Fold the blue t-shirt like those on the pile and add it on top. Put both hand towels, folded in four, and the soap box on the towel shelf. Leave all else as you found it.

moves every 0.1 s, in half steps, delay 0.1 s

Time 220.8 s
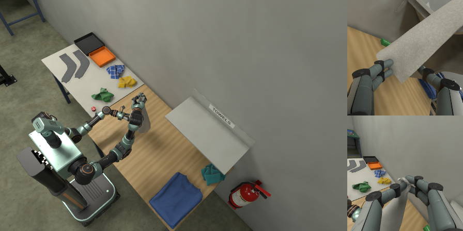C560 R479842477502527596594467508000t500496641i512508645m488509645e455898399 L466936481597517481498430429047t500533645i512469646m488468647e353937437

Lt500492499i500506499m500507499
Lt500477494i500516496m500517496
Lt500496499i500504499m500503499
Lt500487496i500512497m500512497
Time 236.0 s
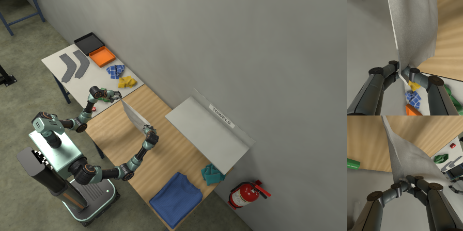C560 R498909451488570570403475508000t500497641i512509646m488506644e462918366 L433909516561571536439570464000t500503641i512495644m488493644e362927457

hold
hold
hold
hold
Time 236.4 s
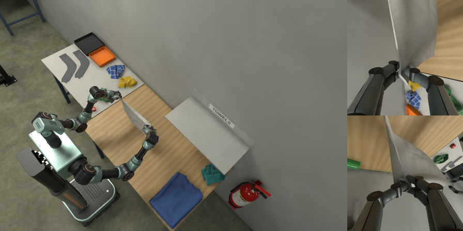C560 R498909451488570570403475508000t500497641i512509646m488506644e462918366 L433909516561571536439570464000t500503641i512495644m488493644e362927457

hold
hold
hold
hold
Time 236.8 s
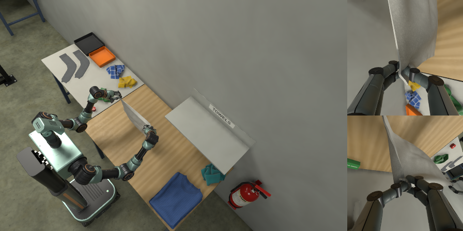C560 R498909451488570570403475508000t500497641i512509646m488506644e462918366 L433909516561571536439570464000t500503641i512495644m488493644e362927457

hold
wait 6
R488498489498498499500 L485500489
R475498480 L475500480
R470500473 L470500473501502498500
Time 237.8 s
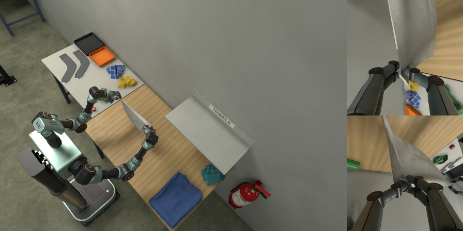C560 R497909450487571570403475507000t500497641i512509646m488506644e462919365 L432909515561571536439570464000t500503641i512495644m488493644e361927456

R468502472 L469502471
R468504472 L468506472
R467508471498500499500 L468508472
R467510471 L467510471
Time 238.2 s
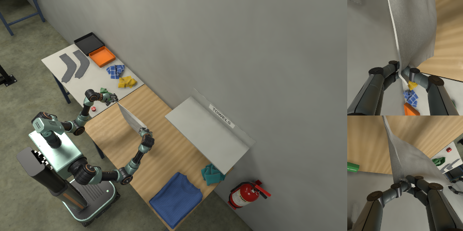C560 R490910445488571570403476507000t500497641i512509646m488506644e460922360 L426910509562570536439571465000t500503641i512496644m488493644e357931452

R465512467 L465512467
R459516461 L460516464
R457524457 L458522460
R466532465 L465530467
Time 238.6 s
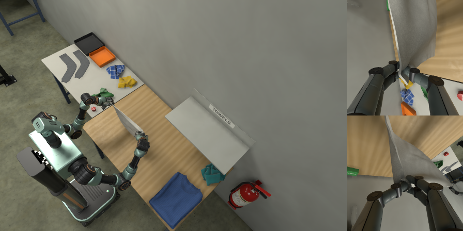C560 R483914438488571569403477508000t500497641i512509646m488506644e457926351 L419914502562570536439571465000t500503641i512496644m488493644e352935446

R478538479 L476538478
R502544501 L500546503
R522550521 L521550522
R533550533 L531550535
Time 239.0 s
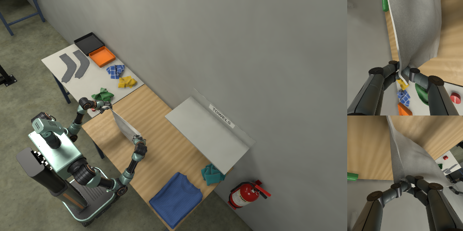C560 R481922435488571569403476507000t500497641i512509646m488506644e453930343 L416922499562570536439571465000t500503641i512496644m488493644e345939438

R536546536 L535546537
R536538536 L536540539
R539536535 L539536538
R537538534 L537536537
